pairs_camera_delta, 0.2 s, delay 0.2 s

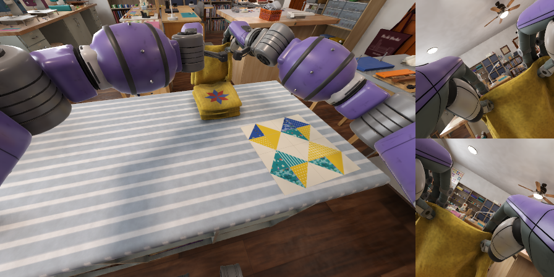R 68 -331 513, -30 -3 95, -21 -97 -10, 0, tips 12 47 120, 19 61 125, 4 62 126, -12 55 122. L -33 -315 499, 1 -8 100, 8 99 8, 0, tips 19 -45 122, 22 -62 126, 4 -58 126, -13 -52 122. Base. Head -9 49. Camera 360, 0 -66 -75

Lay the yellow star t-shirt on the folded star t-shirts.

R: position x=+7 y=+36 z=-9 rotation rx=+1.8 ry=-0.3 rz=+0.3 thumb thumb_x=+8 thumb_y=+28 thumb_z=-17 index index_x=+1 index_y=-25 index_z=-11 middle middle_x=+0 middle_y=-14 middle_z=-7 ring ring_x=+0 ring_y=+0 ring_z=-1 | L: position x=+7 y=+36 z=-9 rotation rx=+1.5 ry=-0.3 rz=+0.3 thumb thumb_x=+1 thumb_y=-32 thumb_z=-20 index index_x=-3 index_y=+28 index_z=-13 middle middle_x=+1 middle_y=+14 middle_z=-7 ring ring_x=+0 ring_y=+0 ring_z=+0 | head pan=+0.2 tilt=-0.1
